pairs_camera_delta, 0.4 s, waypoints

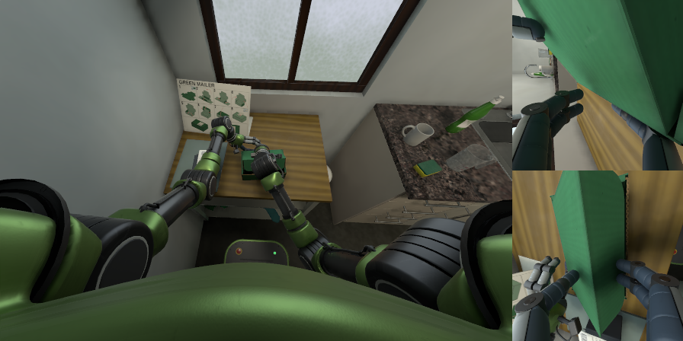R 23 -47 839, -1 16 99, 4 99 -16, 53, tips 0 -35 146, 12 35 147, -12 35 147. L 1 -125 946, 88 28 39, -47 38 80, 40, tips 0 29 146, 12 -28 147, -12 -28 146. Base. Camera 864, 0 -47 -88

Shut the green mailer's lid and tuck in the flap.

R: position x=+0 y=-4 z=+22 rotation rx=-5.6 ry=+0.5 rz=-0.2 grip=-1 thumb thumb_x=+0 thumb_y=+0 thumb_z=+0 index index_x=+0 index_y=+0 index_z=-1 middle middle_x=+0 middle_y=-1 middle_z=+0 | L: position x=+0 y=+0 z=+1 rotation rx=-0.1 ry=+0.0 rz=+0.0 grip=-1 thumb thumb_x=+0 thumb_y=+0 thumb_z=+0 index index_x=+0 index_y=+0 index_z=+0 middle middle_x=+0 middle_y=+1 middle_z=+0 | base forward=-1 left=-1 turn_left=+0.0
